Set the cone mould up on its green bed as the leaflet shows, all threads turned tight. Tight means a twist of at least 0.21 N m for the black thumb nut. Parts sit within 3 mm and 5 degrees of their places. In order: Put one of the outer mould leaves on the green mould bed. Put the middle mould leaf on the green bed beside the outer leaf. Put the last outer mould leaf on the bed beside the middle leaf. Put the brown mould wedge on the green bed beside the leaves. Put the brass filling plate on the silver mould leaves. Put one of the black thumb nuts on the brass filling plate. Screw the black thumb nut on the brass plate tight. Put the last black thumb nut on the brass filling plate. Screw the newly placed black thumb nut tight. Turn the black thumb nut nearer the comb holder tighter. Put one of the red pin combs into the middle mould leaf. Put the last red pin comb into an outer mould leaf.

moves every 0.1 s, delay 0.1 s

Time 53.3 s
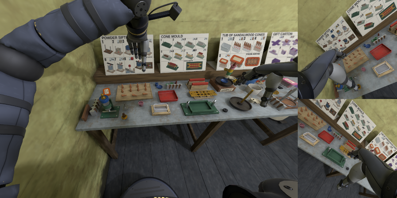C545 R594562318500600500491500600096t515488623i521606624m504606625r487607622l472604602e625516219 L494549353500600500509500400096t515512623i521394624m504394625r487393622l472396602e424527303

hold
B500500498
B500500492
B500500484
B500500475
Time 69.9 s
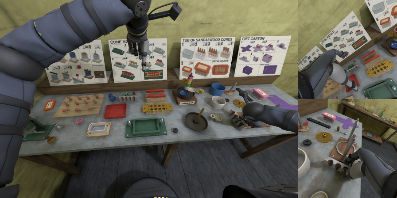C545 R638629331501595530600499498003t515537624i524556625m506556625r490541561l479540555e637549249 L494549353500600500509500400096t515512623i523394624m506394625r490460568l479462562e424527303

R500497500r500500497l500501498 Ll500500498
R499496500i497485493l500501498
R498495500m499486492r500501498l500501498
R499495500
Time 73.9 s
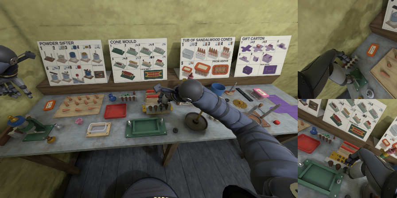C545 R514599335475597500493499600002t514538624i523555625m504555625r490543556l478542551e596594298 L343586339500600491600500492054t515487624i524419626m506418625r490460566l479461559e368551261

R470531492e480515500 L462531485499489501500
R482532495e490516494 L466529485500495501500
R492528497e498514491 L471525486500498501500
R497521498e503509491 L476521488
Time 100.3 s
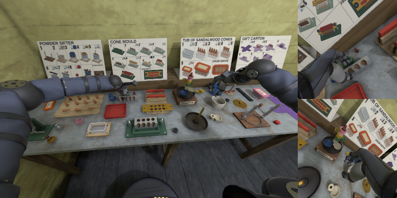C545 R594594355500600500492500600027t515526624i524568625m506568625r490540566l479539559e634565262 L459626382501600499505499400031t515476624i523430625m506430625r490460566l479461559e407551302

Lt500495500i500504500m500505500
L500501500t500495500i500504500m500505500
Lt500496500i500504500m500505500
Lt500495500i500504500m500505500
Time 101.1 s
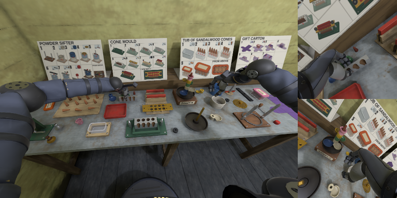C545 R594594355500600500492500600027t515526624i524568625m506568625r490540566l479539559e633565262 L459628382500600499505499400009t515465625i523440625m506442626r490460566l479461559e407552302

Lt500498499i500505500
Li500501500
Lt501488496i499504498m500505498r500500499l500500499
Lt502478492i498509496m499510496r500500497l500500497
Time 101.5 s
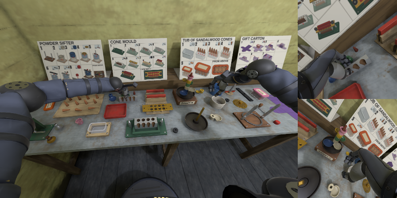C545 R594594355500600500492500600027t515526624i524568625m506568625r490540566l479539559e633565263 L459628382500600499505499400006t515463624i524443626m506441625r490460566l479461559e407552302

Lt503471487i497513494m499513494l501500497
Lt503474488i497514494r500500497
Lr500500497l501499498
Ll501500498
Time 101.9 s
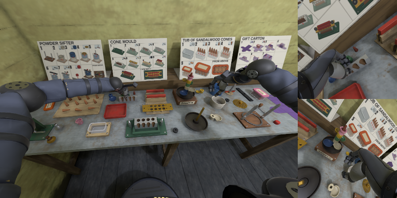C545 R594594355500600500492500600027t515526624i524568625m506568625r490540566l479539559e633565263 L459628382500600499505499400002t515460624i523443625m506443624r490460563l479461557e407553302

L500498500r500500497l500500498
L500492500r500500497l500500498
L500483499
L502473495r500499497l500499498
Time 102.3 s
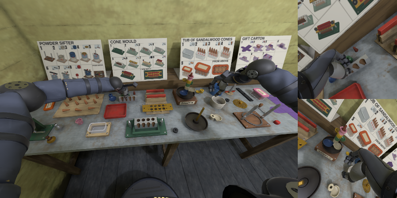C545 R594594355500600500492500600027t515526624i524568625m506568625r490540566l479539559e634565262 L459627382500600499505499400002t515460624i523443625m506443624r490460560l479460554e407552302

L504467491500497500500
L506469487500487500500
L507476484499475500500r499499499l500499499
L509482482498468500500e520483507
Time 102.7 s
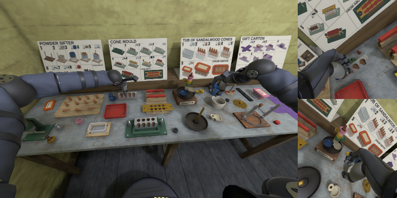C545 R594594355500600500492500600027t515526624i524568625m506568625r490540566l479539559e634565263 L460615378500600500513499401002t515460624i523443625m506443624r490459557l479459552e406545301

L510485481497466500500e526484509
L511487479497465500500r500498499e527489509
L511489478498465500500
L511490477498465500500
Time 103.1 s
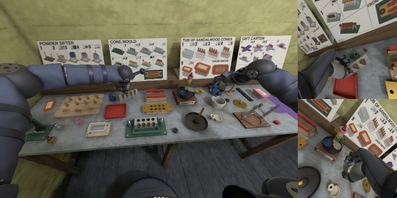C545 R594594355500600500492500600027t515526624i524568625m506568625r490540566l479539559e633565262 L464609370502600497558496419002t515460624i523443625m506443624r490458556l478459551e415539304

L511491477498465499500
L511491477498465499500
L511492477498465499500
L512493476498465498500
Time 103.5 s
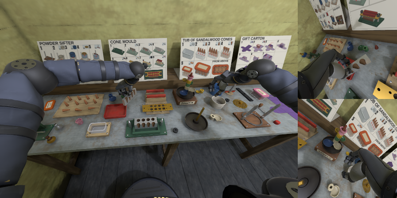C545 R594594355500600500492500600027t515526624i524568625m506568625r490540566l479539559e633565262 L469605360505600497590494458002t515460624i523443625m506443624r490457556l478459551e424538307

L512493476498465498500e519493502
L513494477498465498500e521482499
L513494477499465498500
L514495477499465498500
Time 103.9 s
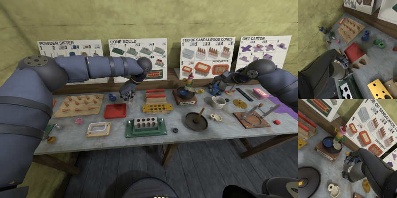C545 R594594355500600500492500600027t515526624i524568625m506568625r490540566l479539559e634565262 L474602351509600498599491507002t515460624i523443625m506443624r490457556l478459551e433535307

L514496477499465497500
L515498477500465497500
L515499477500465498500
L516499477500465498500
